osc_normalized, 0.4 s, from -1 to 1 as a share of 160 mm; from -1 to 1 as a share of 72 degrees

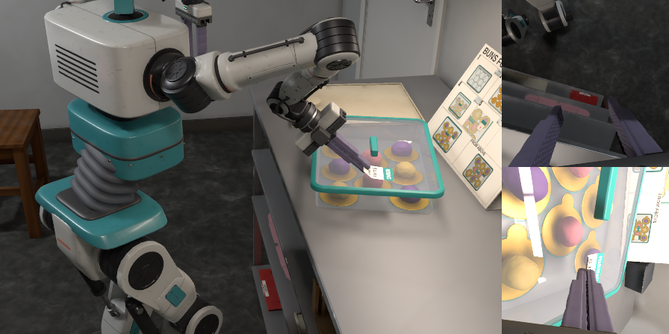R 431 -417 92, 50 -58 -65, 42 -49 76, 0. L 419 199 198, 0 0 -100, 17 98 0, 66. Base. Camera -749 -1276 901, 60 63 -49, 73 -69 0

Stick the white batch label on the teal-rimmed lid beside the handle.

[0.000, 0.000, 0.000, 0.000, 0.000, 0.000, 0.79, 0.000, 0.000, 0.000, 0.000, 0.000, 0.000, -0.03, 0.000, 0.000, 0.000]
